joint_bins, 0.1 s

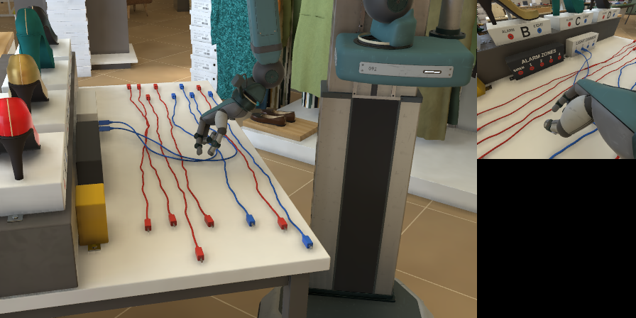R joints 73 51 137 -49 66, 221 -403 76, 63 -17 -76, -51 -82 -24, 11, tips 16 28 124, 16 65 125, 6 44 74. Torso joints 699. Base. Camera 1488 -175 628, -91 -11 -41, -12 99 2

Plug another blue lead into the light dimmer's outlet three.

118 130 133 119 126 29 128 128 128 128 128 128 128 128 128 128 128 128 128
